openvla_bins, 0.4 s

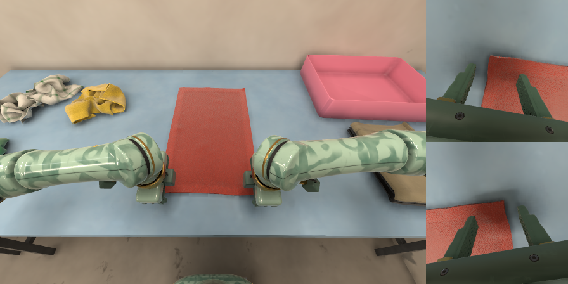R 115 125 477, 1 44 90, 0 90 -44, 60. L -133 121 483, -1 44 90, 1 -90 44, 60. Base. Head 0 52. Camera 485, 0 -62 -79

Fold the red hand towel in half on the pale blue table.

128 129 127 118 128 128 138 128 129 126 118 128 128 140 128 128 128 128 128
